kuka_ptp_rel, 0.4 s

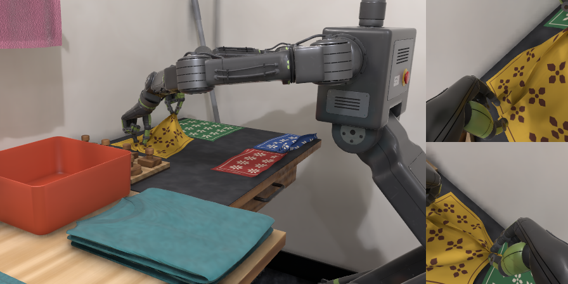R joints 81 3 -79 46 56 -60 36, 689 2 860, 0 1 -100, 98 19 0, 0, tips 16 38 123, 19 53 125, 7 45 63, -10 43 56, -22 42 51. L joints 82 29 -97 62 -115 47 -137, 678 193 795, -1 -1 -100, -100 5 1, 14, tips 15 -26 124, 15 -67 126, 7 -44 74, -10 -40 66, -22 -39 60. Torso joints 343. Base. Camera -342 1244 1201, 55 -79 -27, -82 -57 2

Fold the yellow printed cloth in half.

R: GRIP(0.2)
L: PTP_REL {A1 -0.77, A2 -0.20, A3 -0.16, A4 -0.72, A5 -0.24, A6 -0.88, A7 -0.10}
L: GRIP(5.4)
L: SET_thumb({thumb_x 0.4, thumb_y -4.6, thumb_z -1.9})
L: SET_index({index_x 0.5, index_y 6.6, index_z -1.9})
L: SET_middle({middle_x 0.1, middle_y 0.1, middle_z -1.4})
L: SET_ring({ring_x 0.2, ring_y 0.5, ring_z -0.3})
L: SET_little({little_x 0.5, little_y 0.2, little_z -1.2})
